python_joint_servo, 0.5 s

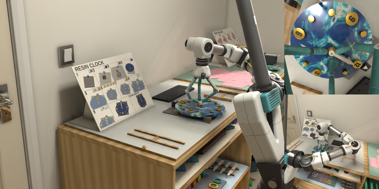R joints 125 54 -81 122 -70 103 -113, 441 -160 880, 0 1 -100, 100 7 0, 22, tips 0 -17 167, 15 9 167, -15 9 167. Torso joints 122. Base. Camera -286 1205 1418, 59 -75 -30, -78 -62 0
arm.servo_j([2.188, 0.939, -1.405, 2.126, -1.218, 1.806, -1.967])
arm.gripper.move(0.022)
arm.move_thumb(0.000, -0.017, 0.167)
arm.move_index(0.015, 0.009, 0.167)
arm.move_middle(-0.015, 0.009, 0.167)
torso.move(0.122)
base.move(0.000, 0.000, 0.000)

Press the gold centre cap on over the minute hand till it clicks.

arm.servo_j([2.220, 0.926, -1.393, 2.098, -1.185, 1.833, -1.970])
arm.gripper.move(0.023)
